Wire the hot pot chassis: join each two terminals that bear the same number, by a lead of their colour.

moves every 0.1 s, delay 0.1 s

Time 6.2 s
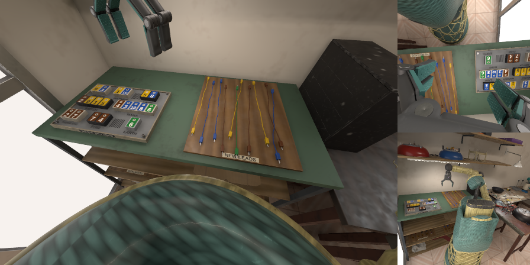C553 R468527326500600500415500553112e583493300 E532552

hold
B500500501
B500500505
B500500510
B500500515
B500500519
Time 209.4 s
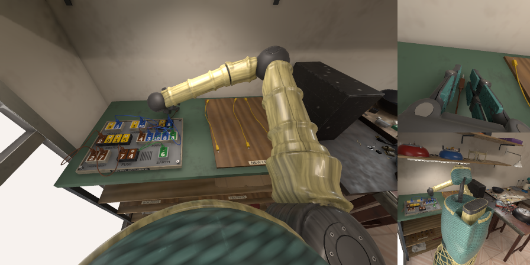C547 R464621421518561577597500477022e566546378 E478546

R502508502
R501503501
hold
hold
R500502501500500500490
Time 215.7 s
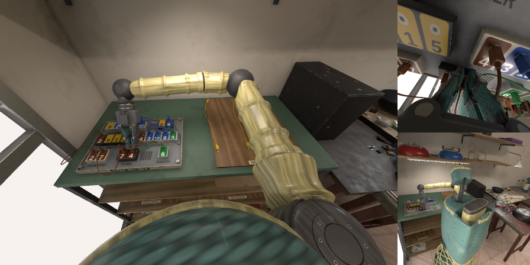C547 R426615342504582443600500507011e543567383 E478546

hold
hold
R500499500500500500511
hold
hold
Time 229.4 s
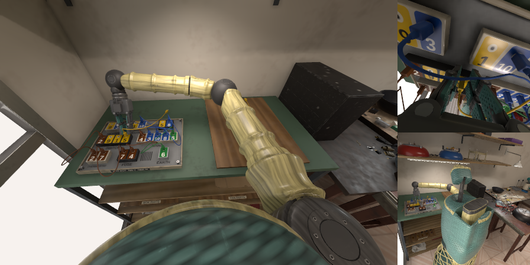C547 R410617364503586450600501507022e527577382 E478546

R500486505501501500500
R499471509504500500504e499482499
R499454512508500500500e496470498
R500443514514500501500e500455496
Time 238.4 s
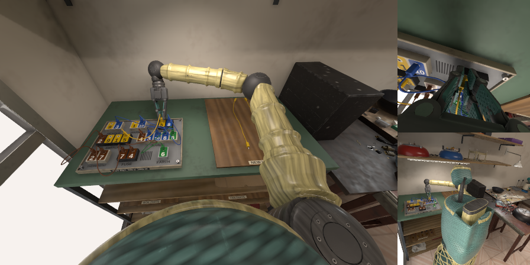C547 R449615390503585448600501507011e561571383 E478546

R499506500501500499500
R499502500500500500500
hold
R500501500
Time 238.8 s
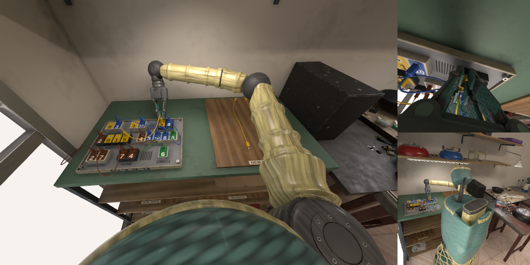C547 R449615390504585447600500507011e561570383 E478546

hold
hold
R499501500501500499511
hold
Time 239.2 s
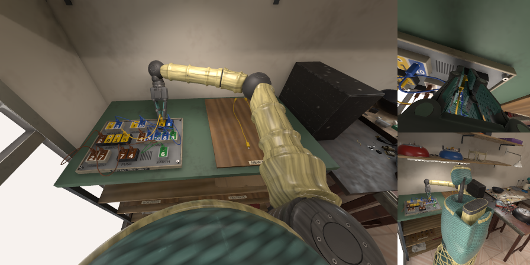C547 R449615390503585447600501507011e561570383 E478546

hold
hold
R500495501
R500487504e499498500
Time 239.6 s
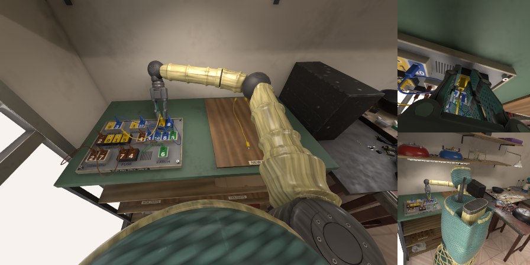C547 R449615390504585448600500507022e561570382 E478546

R499473509503500501504
R499458513507500501500
R501445513513500501500
R503441512519500501500e506459494
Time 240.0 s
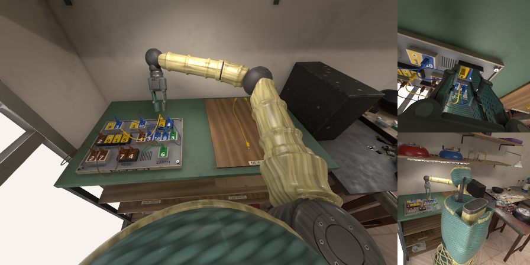C547 R449601395503589455600500507026e560564382 E478546

R514449514523502501500e518463492
R529464518523503500500e534470489
R543479521521504500500e544480488
R552489523519505500500e553490486
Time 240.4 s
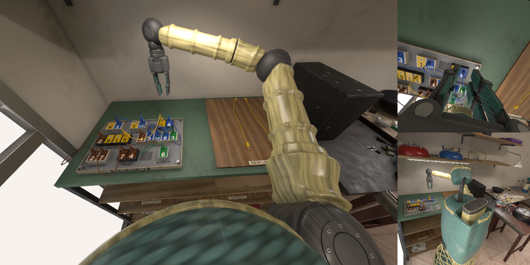C547 R458582402501599486600499504026e569548379 E478546

R555495524518506500500e554497485
R556499524518506499500
R556503524517506498500
R555507523516506497500
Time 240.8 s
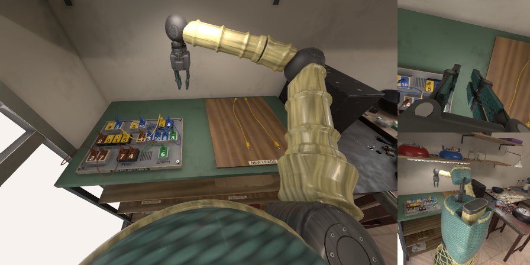C547 R483580412502599514600499494026e592546371 E478546

R554510523515505496500e543510482
R554512523515505496500e541514482
R554514523515505496500e540513480
R554513522515505496500e538514479
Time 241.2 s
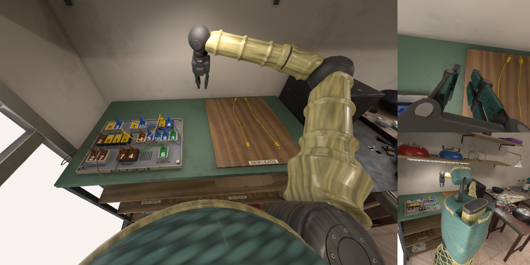C547 R508585423509593537599497485026e612550363 E478546

R553513522516505496500
R553514523516505497500
R553513523516505497500
R553514522516504497500
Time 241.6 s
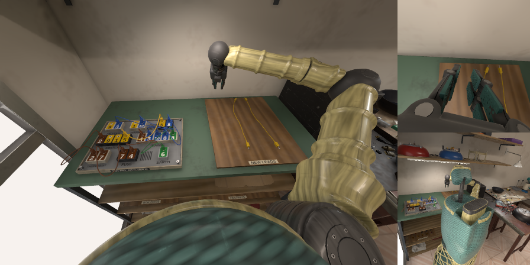C547 R532591433516581557597496477026e629556353 E478546

R552516521516504498500
R550518520516504498500
R541523516515504497500
R527532510515504496500e513521488
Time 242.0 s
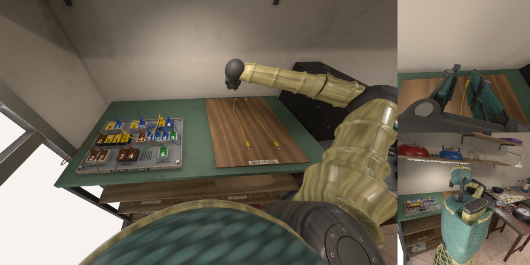C547 R555598442523565573595499470026e643564341 E478546

R514534504513504497500
R505529500509503498500
R499517499505502498500
R498507499
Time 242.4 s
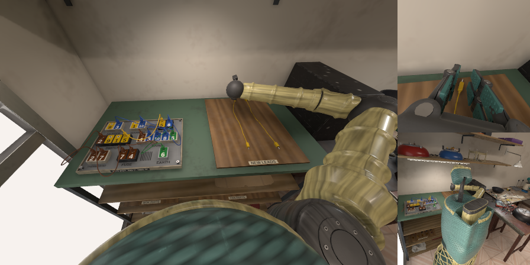C547 R560612444529551581594501465026e647571337 E478546

hold
hold
hold
hold
hold
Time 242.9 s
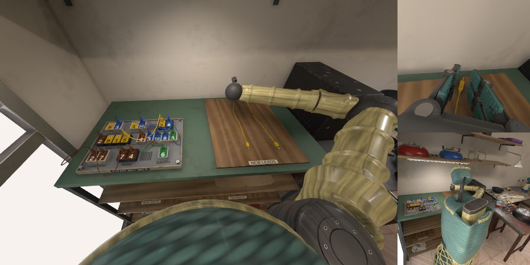C547 R560613444530550581594500465026e647571338 E478546

R502507503500502500496
R504515506500504500500
R504518507500503500500
R504515506500502500500
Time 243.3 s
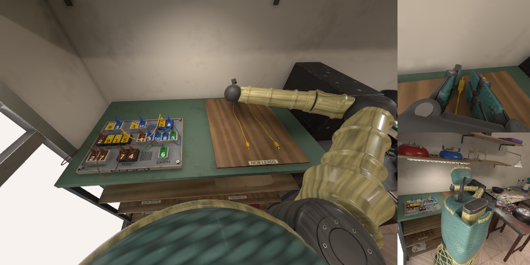C547 R562618446533550580592500461022e645572339 E478546

R503510504
R501507502
R501503501
R500500500
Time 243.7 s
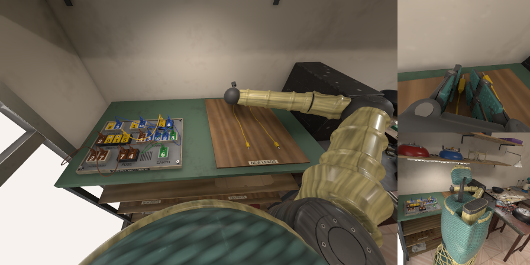C547 R563622447534550580592500460022e645573340 E478546

hold
hold
R500500500500501500478
hold
hold
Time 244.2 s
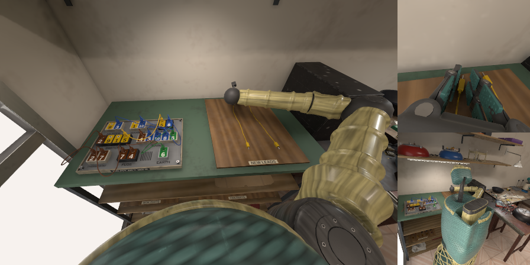C547 R563622448535550579592500460020e644573340 E478546

hold
R499495499
R498486498
R497471496501499500500
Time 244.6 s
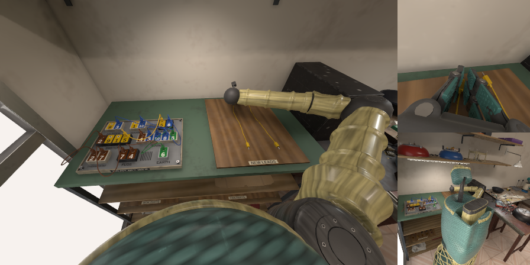C547 R563621447535550579591500460011e644573340 E478546

R494455494501498500500
R490444493502495500500
R485441494503492500500
R482441495505489500500
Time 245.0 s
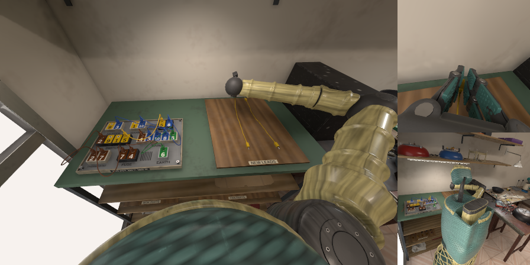C547 R561603445531549581593501463011e646569338 E478546

R480443496506488500500e504494494
R478443497507487499500
R477444497508487499500
R477444497509487499500
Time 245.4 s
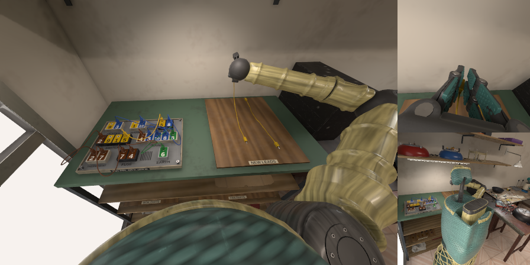C547 R552577443516542589598503481011e648564336 E478546

R477444497510487499500
R475447497510489499500
R471452497510490498500
R462462497508493498500e486489515
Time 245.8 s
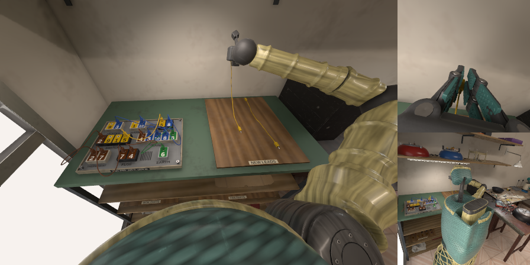C547 R542553442500529596600502499011e647560335 E478546

R452476496505496499500e473486526
R443488497
R438493497501499500500
R436495496
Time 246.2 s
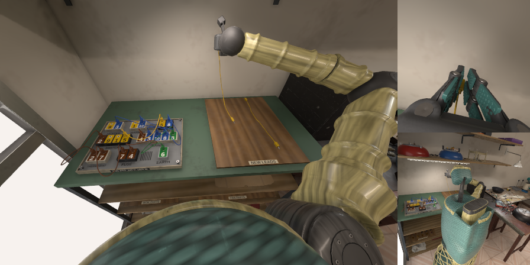C547 R521541441493521598600500507011e636553346 E478546

R435496495
R435496496e445483532
R435496496e444485529
R436496496e442485525
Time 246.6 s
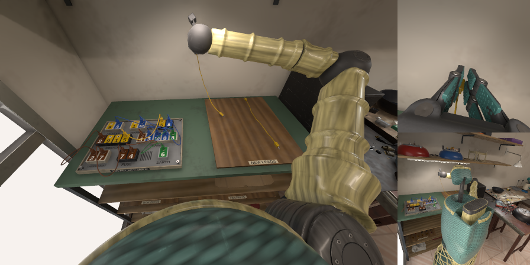C547 R493539440493521598600500507011e614544361 E478546

R436496495e441486522
R435495495
R435496496
R436496496
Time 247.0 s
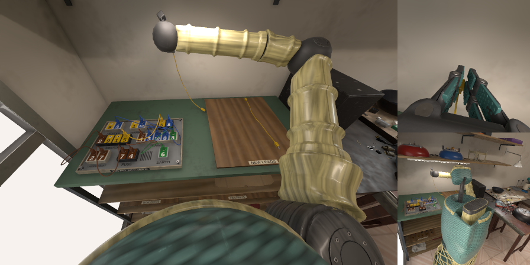C547 R465538438493521597600500507011e587537371 E478546

R436496496
R436495496
R436495495e438496504
R440498495499500500500
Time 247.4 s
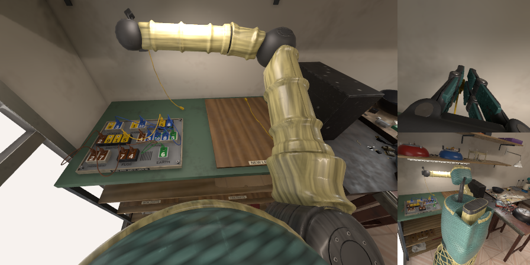C547 R436536437493521597600500507011e559532375 E478546

R446505495497500500500
R459516494491499499500
R476530492482499499500
R491541492476499499500
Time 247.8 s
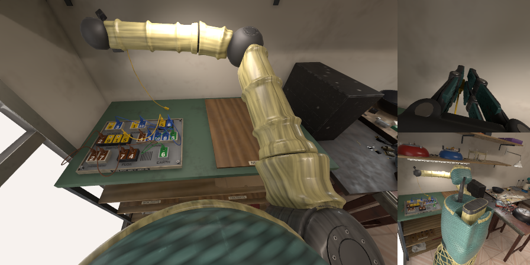C547 R412539435494528596600500507011e536533375 E478546

R499549492472500498500
R501548487471500497500
R501542479471500498500e494524506
R502533468471500498500
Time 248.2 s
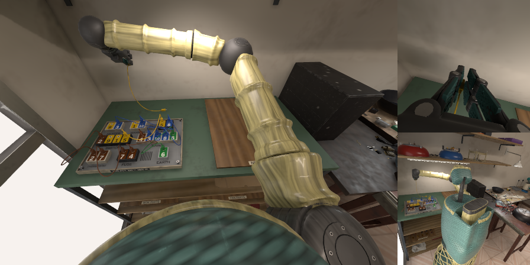C547 R410559430495564577600500507011e531541377 E478546

R503526459472500498500
R503521453472500497500e496505500
R504520451472500497500e498498499
R504520450472501498500e501495499
